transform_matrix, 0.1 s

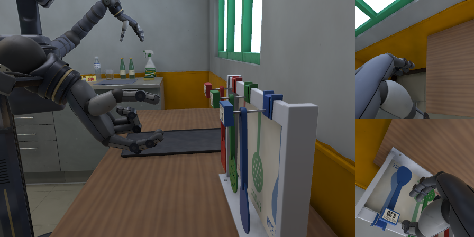R 211 -803 272, 90 -44 5, 7 5 -100, 44, tips 15 17 124, 24 76 125, 6 76 125, -10 40 66, -21 39 59. L 527 307 438, 0 0 -100, -100 0 0, 96, tips 15 12 123, 21 -106 124, 4 -106 125, -13 -107 122, -28 -104 102. Base. Camera 59 -1209 377, 42 87 -24, 90 -44 -3
right matrix: -0.432 0.075 0.899 0.211 -0.899 0.048 -0.436 -0.803 -0.076 -0.996 0.046 0.272; gripper: 0.044; thumb: 0.015 0.017 0.124; index: 0.024 0.076 0.125; middle: 0.006 0.076 0.125; ring: -0.010 0.040 0.066; little: -0.021 0.039 0.059
left matrix: 0.000 -1.000 0.000 0.527 -1.000 0.000 0.000 0.307 0.000 0.000 -1.000 0.438; gripper: 0.096; thumb: 0.015 0.012 0.123; index: 0.021 -0.106 0.124; middle: 0.004 -0.106 0.125; ring: -0.013 -0.107 0.122; little: -0.028 -0.104 0.102
base: 0.000 0.000 0.000

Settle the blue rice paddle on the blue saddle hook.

right matrix: -0.432 0.075 0.899 0.211 -0.899 0.049 -0.436 -0.803 -0.076 -0.996 0.046 0.272; gripper: 0.050; thumb: 0.015 0.007 0.125; index: 0.021 0.088 0.126; middle: 0.005 0.060 0.114
